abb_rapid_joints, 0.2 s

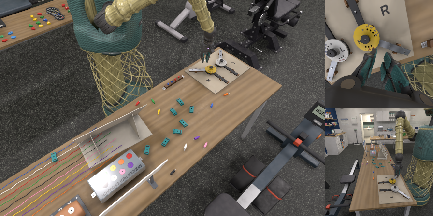R joints 127 -5 25 103 -34 -30 119, 693 32 109, 0 0 -100, -94 -35 0, 22. Torso joints 687. Base. Camera 772 -1347 1232, -18 59 -79, 96 29 0
MoveAbsJ [126.9,-5.0,24.7,102.8,-34.1,-30.4,119.0], vmax, fine, tool0;
g_MoveTo 21.5;
Set_torso [687.4];
Set_base [0.0,0.0,0.0];

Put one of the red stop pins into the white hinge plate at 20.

MoveAbsJ [126.9,-5.0,24.7,102.7,-34.0,-30.5,119.1], vmax, fine, tool0;
Set_base [0.0,0.0,-0.1];
